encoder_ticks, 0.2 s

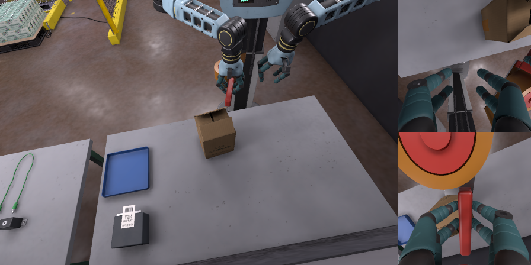R joints 100 24 -103 85 -80 82 151, 512 -75 293, 1 1 -100, 3 100 1, 15, tips 19 -14 130, 19 17 131, -19 17 131, -19 -15 131. L joints 107 35 -108 103 -70 71 -22, 445 73 299, -7 -18 -98, 11 -98 18, 43, tips 19 30 131, 19 -30 131, -19 -30 131, -19 30 131. Torso joints 872. Base. Camera 1039 -51 817, -50 -18 -85, -17 98 -11
3190,2318,876,3013,1139,2977,3769,15,19,-14,130,19,17,131,-19,17,131,-19,-15,131,3261,2449,814,3220,1250,2854,1801,43,19,30,131,19,-30,131,-19,-30,131,-19,30,131,872,0,0,2048

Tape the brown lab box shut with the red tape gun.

3189,2309,876,2999,1145,2986,3763,0,19,11,116,20,-23,104,-18,-22,106,-19,23,105,3260,2450,813,3218,1250,2853,1798,43,19,29,131,19,-30,131,-19,-30,131,-19,30,131,873,-29,9,1983
